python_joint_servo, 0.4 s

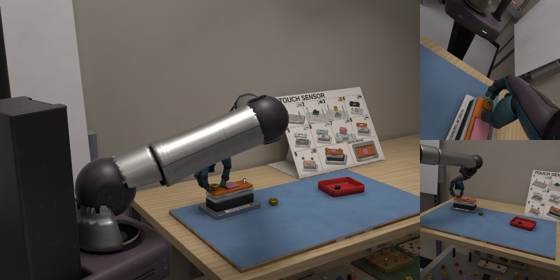R joints 29 72 78 75 -36 99 -114, 499 105 98, 0 0 -100, -92 39 0, 31, tips 15 24 124, 23 70 125, 6 70 125, -10 40 66, -21 39 59. Torso joints 687. Base. Camera -451 -729 571, 72 64 -26, 66 -75 -1
arm.servo_j([0.508, 1.265, 1.354, 1.309, -0.628, 1.720, -1.989])
arm.gripper.move(0.031)
arm.move_thumb(0.015, 0.024, 0.124)
arm.move_index(0.023, 0.070, 0.125)
arm.move_middle(0.006, 0.070, 0.125)
arm.move_ring(-0.010, 0.040, 0.066)
arm.move_little(-0.021, 0.039, 0.059)
torso.move(0.687)
base.move(0.000, 0.000, 0.000)

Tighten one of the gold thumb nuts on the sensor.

arm.servo_j([0.616, 1.245, 1.359, 1.401, -0.564, 1.511, -1.731])
arm.gripper.move(0.022)
arm.move_thumb(0.015, 0.025, 0.124)
arm.move_index(0.023, 0.063, 0.125)
arm.move_middle(0.006, 0.063, 0.125)
arm.move_ring(-0.010, 0.040, 0.065)
arm.move_little(-0.021, 0.039, 0.060)
